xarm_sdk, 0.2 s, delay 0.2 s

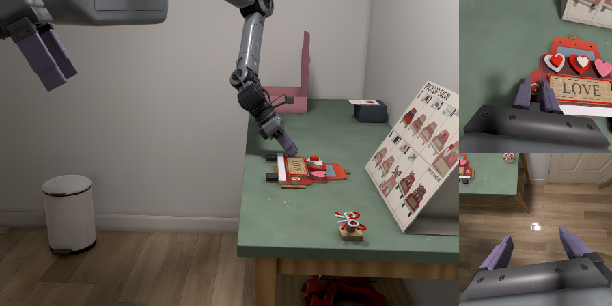R 353 -401 361, 32 30 -90, 70 -71 1, 94. L 311 429 32, 56 28 -78, 45 -89 0, 22. Camera 953 -817 456, -55 78 -30, 82 58 0
right.set_servo_cartesian([352.7, -400.6, 361.1, 179.2, -25.9, 45.1])
right.set_gripper_position(850)
left.set_servo_cartesian([310.8, 428.8, 31.9, 179.8, -39.0, 27.1])
left.set_gripper_position(197)

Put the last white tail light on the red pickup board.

right.set_servo_cartesian([352.7, -400.7, 361.2, 179.2, -25.9, 45.1])
left.set_servo_cartesian([310.7, 428.7, 29.6, 179.8, -39.0, 27.2])
left.set_gripper_position(97)
